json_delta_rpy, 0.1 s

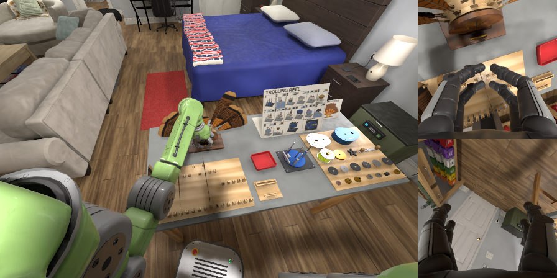R 180 -760 276, 11 -63 -77, 63 64 -44, 126, tips 18 -74 147, 18 74 147, -18 74 147, -18 -74 147. L 553 129 177, 16 -15 -98, 8 -98 17, 8, tips 18 12 146, 18 -12 146, -18 -12 146, -18 12 147. Base. Head 12 52. Camera 106 14 803, 60 13 -79, 21 -98 0

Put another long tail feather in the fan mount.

{"left": {"position": {"x": -7.4, "y": -0.1, "z": -7.8}, "rotation": {"roll": 0.9, "pitch": 2.0, "yaw": 2.8}, "grip": 0.02, "thumb": {"thumb_x": -0.5, "thumb_y": -3.2, "thumb_z": -1.2}, "index": {"index_x": 0.0, "index_y": 6.0, "index_z": -2.3}, "middle": {"middle_x": 0.0, "middle_y": 6.2, "middle_z": -2.3}, "ring": {"ring_x": 0.0, "ring_y": -5.5, "ring_z": -2.3}}}
